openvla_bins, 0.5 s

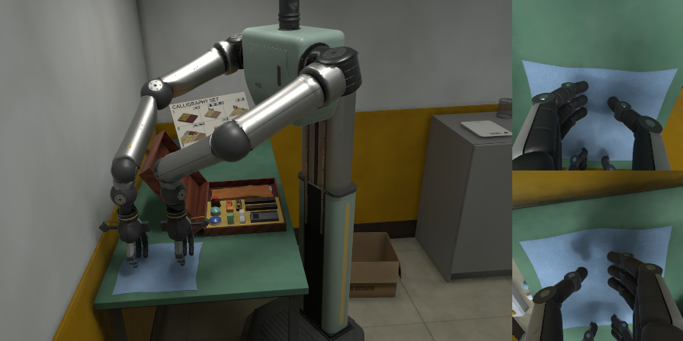R -381 279 1370, 4 90 43, -3 -43 90, 30, tips 0 -24 145, 23 23 147, 0 23 147, -23 22 147. L -233 273 1376, 5 90 43, 2 43 -90, 29, tips 0 24 145, 23 -23 146, 0 -23 147, -23 -23 146. Base. Camera 858, -4 -90 -42

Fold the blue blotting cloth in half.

128 143 134 127 129 128 60 128 128 128 128 128 128 128 128 128 128 128 128 129 142 135 128 128 128 59 128 128 128 128 128 128 128 128 128 128 128 128 128 128 128
